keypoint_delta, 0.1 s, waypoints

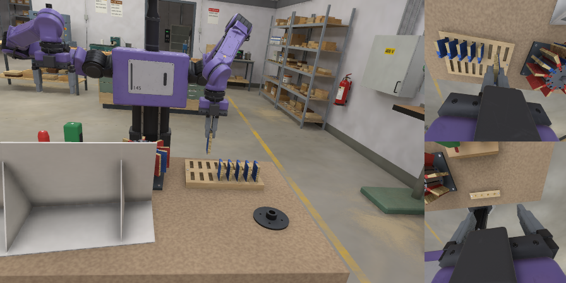R -522 225 952, 0 100 0, -98 0 -19, 94. L 25 315 899, 0 100 0, -100 0 -8, 11. Base. Camera 515, 4 36 93, 99 -10 0

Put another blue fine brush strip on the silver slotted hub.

R500501499499499500499500500 L421465472512499505491499500 B500500500
